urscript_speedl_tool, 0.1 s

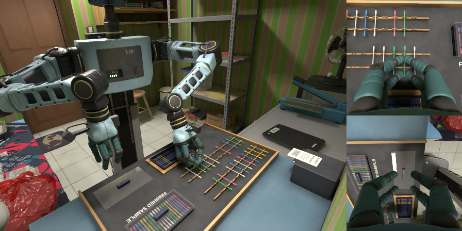R -206 347 455, 0 100 0, -68 0 73, 26, tips 19 -21 131, 19 21 131, -19 21 131, -19 -21 131. L 57 444 550, 34 87 -36, -73 0 -68, 0, tips 19 6 131, 19 -7 131, -19 -8 131, -19 10 131. Base. Camera 492, -2 43 90, 100 4 0

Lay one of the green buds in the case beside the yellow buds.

speedl(in_tool([0.000, 0.000, 0.000, 0.00, 0.00, 0.00]), a=5) # right
rq_move(195) # right
set_thumb([0.000, 0.000, 0.000]) # right
set_index([0.000, 0.000, 0.000]) # right
set_middle([0.000, 0.000, 0.000]) # right
set_ring([0.000, 0.000, 0.000]) # right
speedl(in_tool([-0.105, 0.037, -0.145, -0.02, -0.31, -0.02]), a=5) # left
rq_move(255) # left
set_thumb([0.000, 0.000, 0.000]) # left
set_index([0.000, 0.000, 0.000]) # left
set_middle([0.000, 0.000, 0.000]) # left
set_ring([0.000, 0.000, 0.000]) # left
set_base([0.000, 0.000, 0.00])
